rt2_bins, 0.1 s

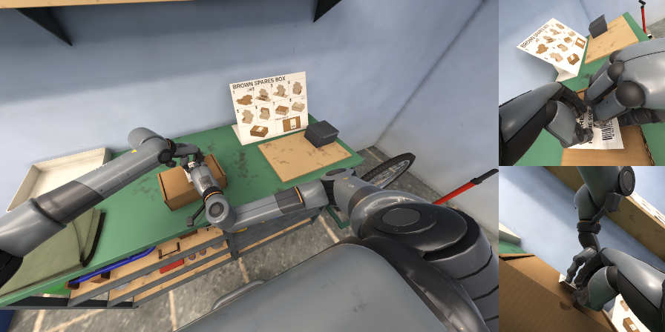R 548 -1 105, 74 7 -67, 67 6 74, 16, tips 17 28 124, 25 60 124, 6 60 124, -14 60 121. L 607 -3 95, -2 -1 -100, -51 86 0, 31, tips 17 -22 124, 26 -69 124, 6 -68 123, -15 -71 121. Base. Head -24 50. Camera 118 -30 608, 60 -26 -76, -40 -92 0

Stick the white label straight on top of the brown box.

0 126 128 128 128 128 128 210 128 128 128 128 128 128 128 128 128 128 128 128 128 128 128 128 128 128 180 128 128 128 128 127 128 128 128 128 128 128 128 128 128 128 128 128
